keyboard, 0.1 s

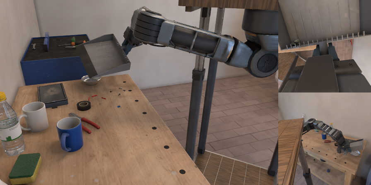R -82 344 1229, -50 84 21, -42 -45 79, 26. Camera 1401, 0 44 90, 100 0 0

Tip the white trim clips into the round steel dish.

> d2 w23 e2 l1 x26
